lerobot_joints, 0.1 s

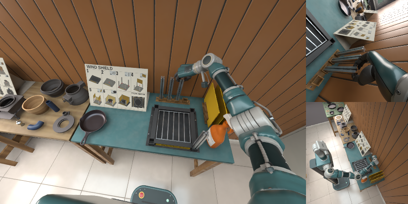R joints 62 20 -49 51 82 -62 -88, 732 -71 1027, 44 1 -90, -3 100 -1, 18, tips 15 30 124, 23 63 125, 6 62 125, -10 40 58, -21 40 53. Torso joints 846. Base. Camera 129 9 1560, 60 10 -79, 17 -99 0
{"j1.pos": 61.7, "j2.pos": 19.9, "j3.pos": -49.2, "j4.pos": 50.6, "j5.pos": 81.9, "j6.pos": -62.0, "j7.pos": -88.2, "grip.pos": 19, "thumb_x.pos": 14.9, "thumb_y.pos": 29.7, "thumb_z.pos": 124.0, "index_x.pos": 23.4, "index_y.pos": 62.7, "index_z.pos": 124.9, "middle_x.pos": 6.1, "middle_y.pos": 62.3, "middle_z.pos": 125.0, "ring_x.pos": -9.5, "ring_y.pos": 40.0, "ring_z.pos": 58.5, "little_x.pos": -21.2, "little_y.pos": 39.9, "little_z.pos": 53.1, "t1.pos": 846.3, "forward.pos": 0.0, "left.pos": 0.0, "turn_left.pos": 0.0}

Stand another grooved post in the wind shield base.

{"j1.pos": 63.8, "j2.pos": 22.7, "j3.pos": -51.1, "j4.pos": 57.0, "j5.pos": 82.6, "j6.pos": -63.6, "j7.pos": -82.4, "grip.pos": 3, "thumb_x.pos": 17.7, "thumb_y.pos": 56.2, "thumb_z.pos": 113.4, "index_x.pos": 21.5, "index_y.pos": 48.7, "index_z.pos": 120.1, "middle_x.pos": 5.0, "middle_y.pos": 48.6, "middle_z.pos": 119.1, "ring_x.pos": -9.5, "ring_y.pos": 40.9, "ring_z.pos": 57.4, "little_x.pos": -20.9, "little_y.pos": 40.3, "little_z.pos": 52.5, "t1.pos": 845.3, "forward.pos": 0.0, "left.pos": 0.0, "turn_left.pos": 0.0}
